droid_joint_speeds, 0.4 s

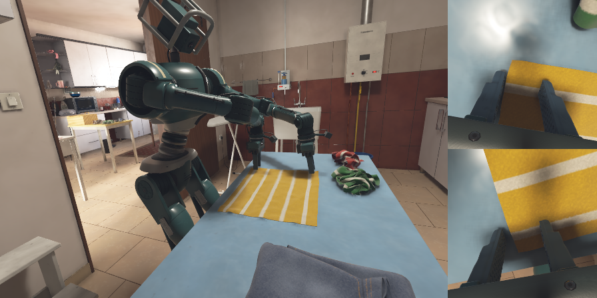R joints 75 -19 -107 77 -101 77 -81, 294 173 820, -1 -3 -100, 1 -100 3, 40. L joints 62 35 -78 84 61 -75 50, 535 176 821, 18 -3 -98, 1 -100 3, 40. Torso joints 415. Base. Camera 579 -784 1172, -41 88 -25, 91 41 -8

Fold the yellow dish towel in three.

[-0.01, 0.00, -0.01, -0.01, -0.01, -0.01, 0.00, 0.64, -0.01, -0.01, 0.00, -0.02, -0.01, 0.02, -0.01, 0.64, 0.000, 0.000, 0.000, 0.000]
